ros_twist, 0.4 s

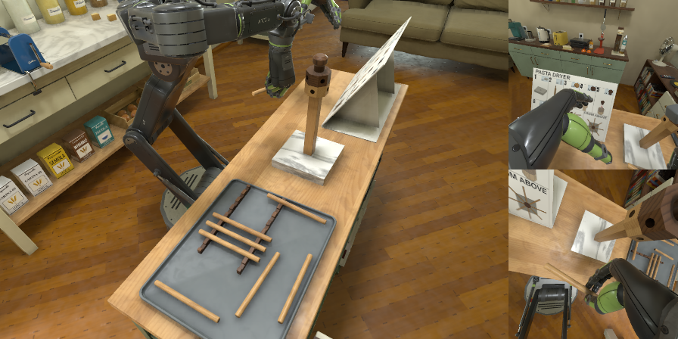R 371 -142 1021, -58 27 -77, 64 -44 -63, 7, tips 15 34 125, 23 57 126, 6 57 125, -10 43 57, -22 42 51. L 465 54 1140, 21 -61 -76, -95 -31 -1, 96, tips 15 12 123, 21 -106 124, 4 -106 125, -13 -107 122, -28 -104 102. Base. Camera 589 -935 1486, -24 67 -70, 95 30 -3

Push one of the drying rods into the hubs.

right_twist: {linear: {x: 0.122, y: 0.134, z: 0.079}, angular: {x: 0.18, y: 0.11, z: 0.49}}
right_gripper: {position: 0.000}
right_thumb: {thumb_x: -0.002, thumb_y: -0.001, thumb_z: -0.002}
right_index: {index_x: 0.000, index_y: 0.000, index_z: 0.000}
right_middle: {middle_x: 0.000, middle_y: 0.000, middle_z: 0.000}
right_ring: {ring_x: 0.000, ring_y: 0.000, ring_z: 0.000}
right_little: {little_x: 0.000, little_y: 0.000, little_z: 0.000}
left_twist: {linear: {x: 0.000, y: 0.002, z: 0.000}, angular: {x: 0.00, y: 0.00, z: 0.00}}
left_gripper: {position: 0.096}
left_thumb: {thumb_x: 0.000, thumb_y: 0.000, thumb_z: 0.000}
left_index: {index_x: 0.000, index_y: 0.000, index_z: 0.000}
left_middle: {middle_x: 0.000, middle_y: 0.000, middle_z: 0.000}
left_ring: {ring_x: 0.000, ring_y: 0.000, ring_z: 0.000}
left_little: {little_x: 0.000, little_y: 0.000, little_z: 0.000}
cmd_vel: {linear: {x: 0.000, y: 0.000}, angular: {z: 0.000}}
